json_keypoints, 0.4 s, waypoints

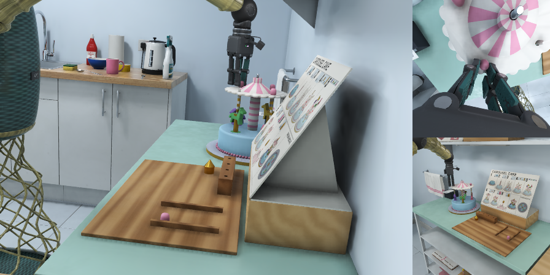R 888 55 1076, 0 0 -100, -67 -74 0, 18. Base. Camera 852 -1409 1244, -4 97 -25, 100 6 8
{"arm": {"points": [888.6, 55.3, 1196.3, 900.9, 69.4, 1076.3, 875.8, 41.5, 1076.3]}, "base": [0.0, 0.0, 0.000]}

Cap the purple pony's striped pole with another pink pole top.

{"arm": {"points": [887.9, 54.9, 1193.6, 894.3, 62.5, 1073.6, 880.9, 47.7, 1073.6]}}
